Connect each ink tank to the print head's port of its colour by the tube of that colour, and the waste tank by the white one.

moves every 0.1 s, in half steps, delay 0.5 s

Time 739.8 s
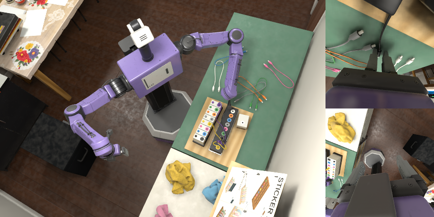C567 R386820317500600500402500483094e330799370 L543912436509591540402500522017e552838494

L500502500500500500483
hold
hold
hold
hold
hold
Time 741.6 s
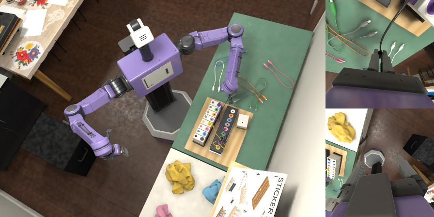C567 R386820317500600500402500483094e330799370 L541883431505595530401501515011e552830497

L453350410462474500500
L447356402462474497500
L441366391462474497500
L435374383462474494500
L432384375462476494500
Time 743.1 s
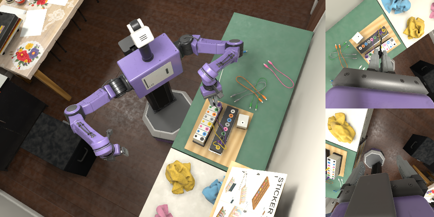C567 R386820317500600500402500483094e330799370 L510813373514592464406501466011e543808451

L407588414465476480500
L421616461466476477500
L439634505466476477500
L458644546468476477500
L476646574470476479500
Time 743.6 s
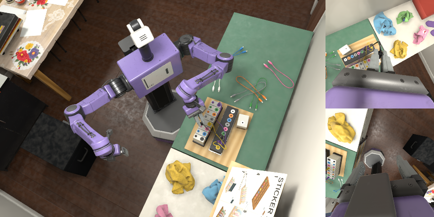C567 R386820317500600500402500483094e330799370 L492812347530580448413500450011e527807430

L485642590471476478500
L490640596473474476500
L495640595475476476500
L499640585480478478500
L506634563485482484500e468522475
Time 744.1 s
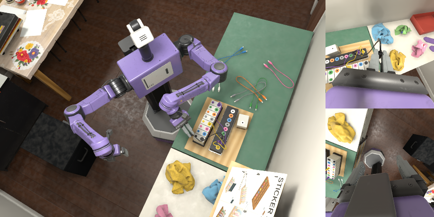C567 R386820317500600500402500483094e330799370 L481836346550562439423500437011e523816425

L513622537489488488500
L515598516
L514572503
L509546498
L506530497
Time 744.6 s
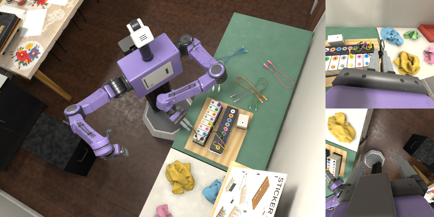C567 R386820317500600500402500483094e330799370 L480862362566544439433500426011e520816422

hold
hold
hold
hold
hold
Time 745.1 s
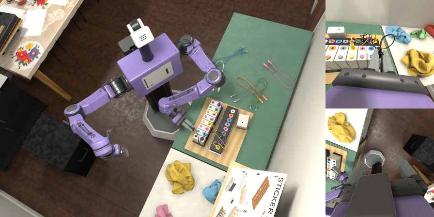C567 R386820317500600500402500483094e330799370 L482876364569540440435500424011e519823420

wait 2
L524500478
L548500458501500499500
L568502440
L572504439500500497500
L556510451
L537518469
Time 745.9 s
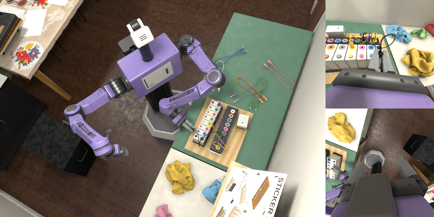C567 R386820317500600500402500483094e330799370 L482877364569540440435500424011e519824421

L518520484
L507522493
L503518497
L501516499
L500514500
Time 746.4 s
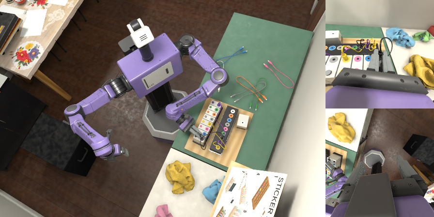C567 R386820317500600500402500483094e330799370 L494878353570540441435501424011e525830425

L500514500
L500516500501500501500
L500520500503500503500
hold
hold
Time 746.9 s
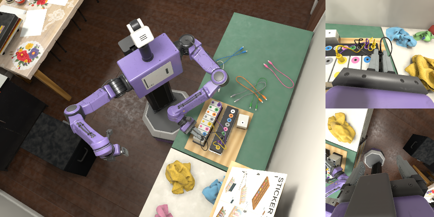C567 R386820317500600500402500483094e330799370 L494881353570539440435501424011e525833425

hold
hold
L501520501504500504500
L501528501
L501534501505500506500
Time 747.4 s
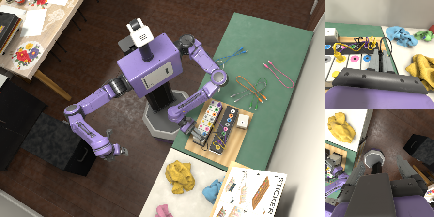C567 R386820317500600500402500483094e330799369 L494883353570539440435501424011e525834425

L501536501
L501536501
L503534500
hold
hold
hold
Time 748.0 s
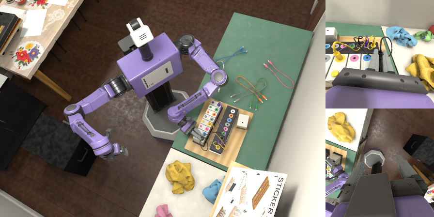C567 R386820318500600500402500483094e330799369 L494884353570539440435500424012e525835425

L503528500
L501518501507500505500
L501506501506500503500
L501502501504500502500
L501500501
L500498500
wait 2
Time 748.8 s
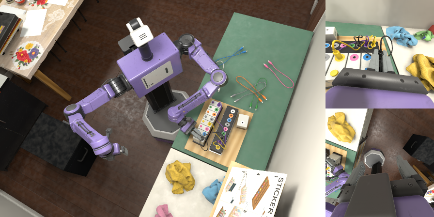C567 R386820318500600500402500483094e330799369 L494884353570539440435500424011e525835425

hold
L500498500499500499500
L500498500499500499510
hold
L500500503
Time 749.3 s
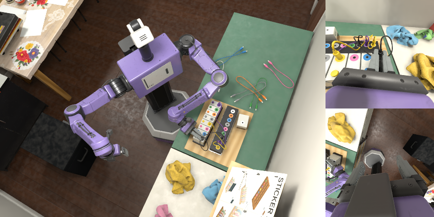C567 R386820317500600500402500483094e330799370 L494884353570540441435501424011e525834425

hold
L501500501
L503490497
L504478496
L506468495
L507466493
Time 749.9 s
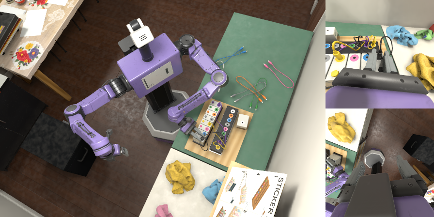C567 R386820317500600500402500483094e330799370 L494884353570540440435501424021e525834425

L506472495
hold
hold
hold
hold
L501500501500500500478
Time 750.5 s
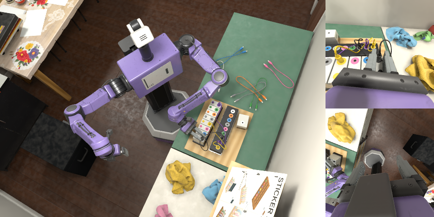C567 R386820317500600500402500483094e330799369 L495880352570540440435501424021e526832425

hold
hold
hold
L501504501
L501508501
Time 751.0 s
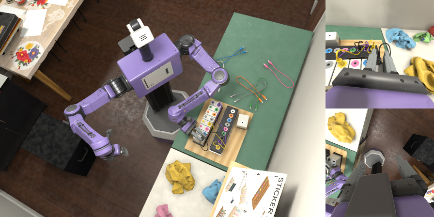C567 R386820317500600500402500483094e330799370 L496878352570540440435501424019e526831425

L500510500
L500512500
L500514500
hold
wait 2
L503522500507500505500
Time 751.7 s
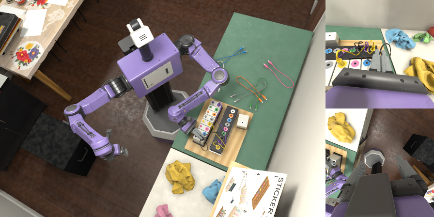C567 R386820317500600500402500483094e330799370 L496878352570539440435501424006e526831425

L503530500508500506500
L504536499
L504540499508500509500
L504540499
hold
hold
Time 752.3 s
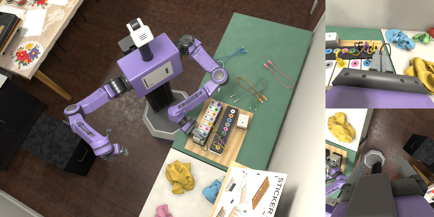C567 R386820318500600500402500483094e330799369 L495878352570538440435501424006e526831425

hold
hold
hold
L501524501507500502500
L500514503506500500500e501508501
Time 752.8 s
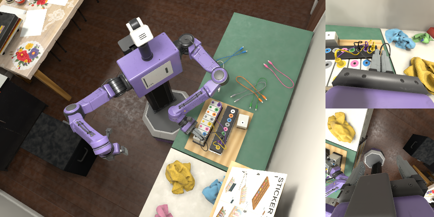C567 R386820318500600500402500483094e330799369 L496879351570539440435500424006e526832426

L500510503
L500508503504500502500
L500506503
hold
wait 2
L499506501501498501515
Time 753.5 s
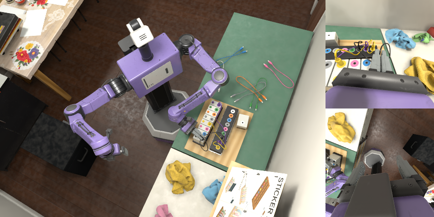C567 R386820317500600500402500483094e330799370 L496879351570538440435501424006e526832426

hold
hold
hold
L493496507
L482486516
L471476527
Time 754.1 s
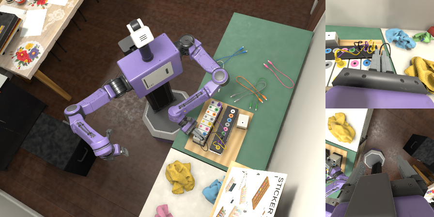C567 R386820317500600500402500483094e330799370 L496880352570539440435501424021e526833426

L460468534
L460468534
L466472528
L478480520
hold
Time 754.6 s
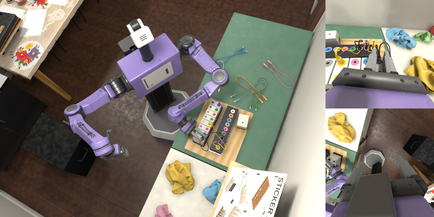C567 R386820317500600500402500483094e330799370 L494879353570540441435501424021e525831425

hold
hold
L499500501
hold
hold
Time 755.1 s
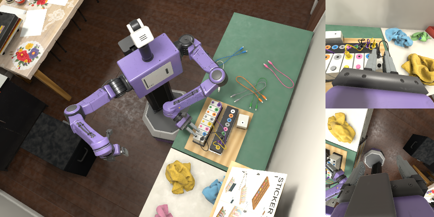C567 R386820317500600500402500483094e330799370 L488873358570540441435501424021e522825423

hold
L526490514500498500504
L555476528498494504500
L597462546494486508500
L628452562491476514500
L650454574489466518500
L661460583489458524500
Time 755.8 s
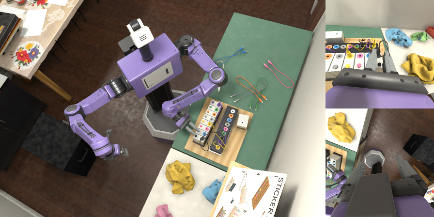C567 R386820317500600500402500483094e330799370 L488873359570540441435501424021e523825423

L665470587488452528500
L665484590487446533500
L659496587487440539500
L651508584488436543500e551540627
L637514578488436549500
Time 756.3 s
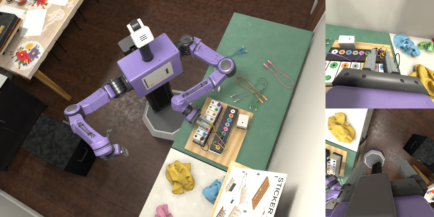C567 R386820317500600500402500483094e330799370 L510866369574543449447492416025e539821439

L624520573488438549500
L610524567485440552500
L599528561485440552500
L591534555482442554500
L581540550481444556500
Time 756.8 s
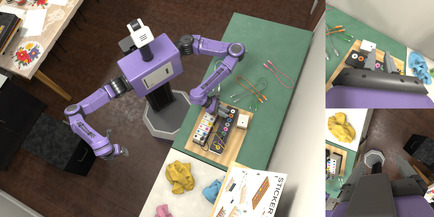C567 R386820317500600500402500483094e330799370 L541865386575562475489475404025e551826463

L575544546479446557500
L568548541476448557500
L564550537475450558500
L558552531472452558500
L553556528468454560500
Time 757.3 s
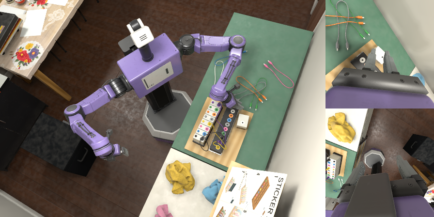C567 R386820317500600500402500483094e330799370 L557870396558581492530469410025e553833479

L550558525465456559500
L547560522462458559500
L543560517458460558500e488496563
L540562514455462558500e488492558
L539564513452464555500e486490556
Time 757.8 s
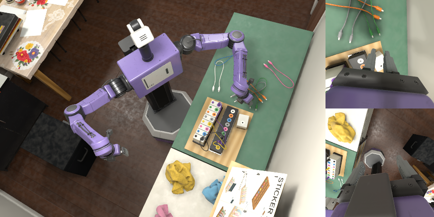C567 R386820317500600500402500483094e330799370 L569879403526596491567475430025e553837491

L541566512451468550500e488490546
L545568513453472543500e492494532
L542562513463480528500
L536552513477486516500
L524536508
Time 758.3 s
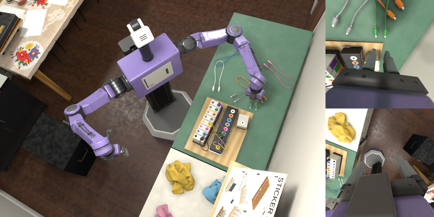C567 R386820317500600500402500483094e330799370 L577891406495595469589490455025e550837502

L514524506494498503500
hold
hold
hold
hold
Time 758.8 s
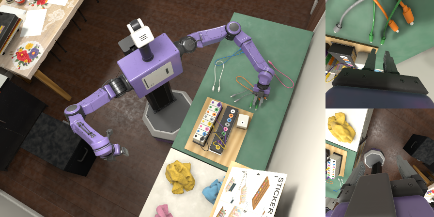C567 R387820317500600500402500483094e330799370 L584902408483583448595500468025e549837506

hold
hold
hold
L500518500
L500534497
L500546497503502500500
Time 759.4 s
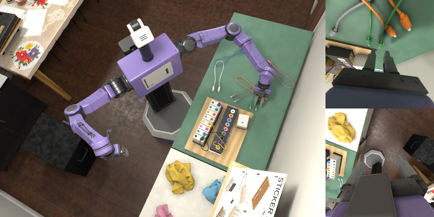C567 R386820317500600500402500483094e330799370 L585904409482583447595500468025e549837505

L500546497
L500538497
L500528500
hold
L499508501
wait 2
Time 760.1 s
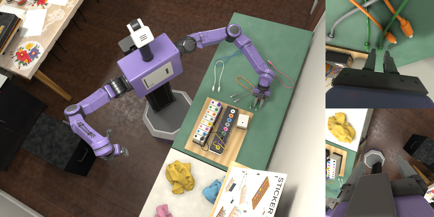C567 R386820317500600500402500483094e330799370 L585910408482583448595500467025e550840503

L500502500500500500475
hold
hold
hold
hold
hold
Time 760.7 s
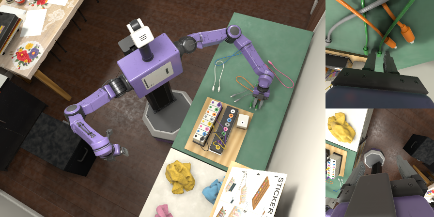C567 R386820317500600500402500483094e330799370 L585912408482583448595500467023e550841503

L500474500
L500442503501502499500
L504406513513508493500
L503388527527516488500
L506390538543524482500
L508400547553528478500
L512410554559532473500
L515414560561532469500
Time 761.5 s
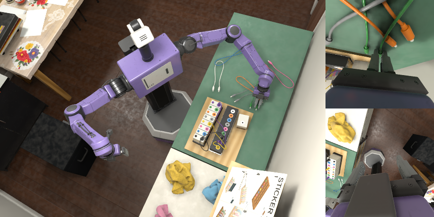C567 R387820317500600500402500483094e330799370 L585907409482584449594500467011e550838504

L517416566558534466500
L518414567557536461500
L520412569555536460500
L520410569553538457500
L519404564550538457500
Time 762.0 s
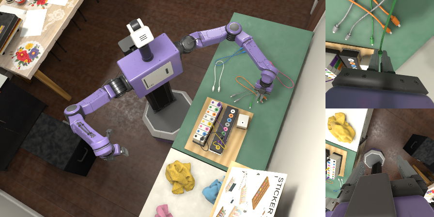C567 R386820317500600500402500483094e330799370 L586890416487596475588500452011e551834501

L519398562547540454500
L516390556543542452500
L515382552540546452500
L512374546536548451500
L511366541532550449500
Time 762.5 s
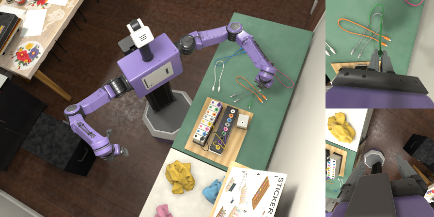C567 R386820317500600500402500483094e330799370 L590874428510599510574499433011e552829500

L508356539528552450500
L504348534522556453500
L500338530516558455500
L497330527512562459500
L495326521507564466500
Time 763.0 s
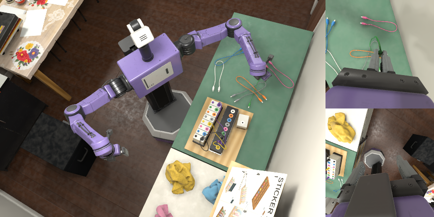C567 R386820317500600500402500483094e330799370 L593853438545586527552499415011e550824504

L492324518504564472500
L489326515501564477500
L485332514499562482500
L485348514499556487500
L487368512498544491500
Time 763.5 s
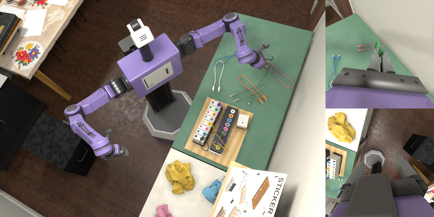C567 R386820317500600500402500483094e330799370 L593824444575565513518499402011e547824513

L490398509499530496500
L493428507497518497500
L496454504
L497472503
hold
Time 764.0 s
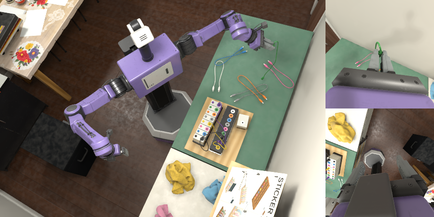C567 R386820317500600500402500483094e330799370 L591791447581555480476500403011e545822515

L499492501
hold
hold
hold
hold
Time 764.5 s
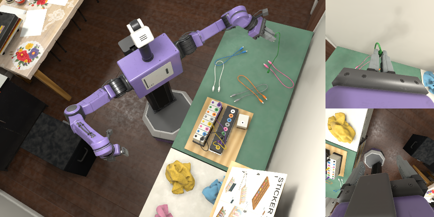C567 R386820317500600500402500483094e330799370 L590781448580554473468500405011e546819513

hold
hold
hold
hold
hold
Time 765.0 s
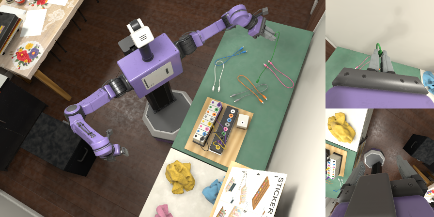C567 R386820317500600500402500483094e330799370 L590781448580554473468500405011e546818513

hold
hold
hold
hold
hold
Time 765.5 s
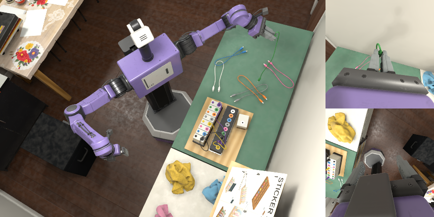C567 R386820317500600500402500483094e330799370 L590781448580554473468500405011e546818513

hold
hold
hold
hold
hold
